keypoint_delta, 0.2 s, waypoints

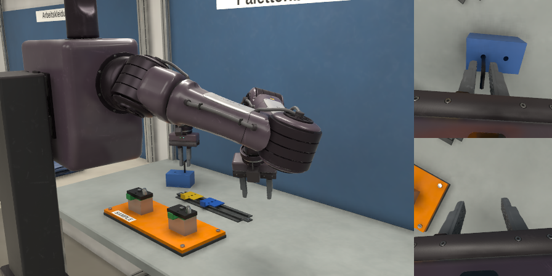R 123 436 1162, 9 92 38, 97 0 -24, 55. L -101 514 1726, -1 100 -2, -96 0 27, 19. Base. Camera 605, -1 23 97, 100 3 0

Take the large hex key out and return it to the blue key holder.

R500500500500500499500500500 L500514500501499500501499500 B500500500
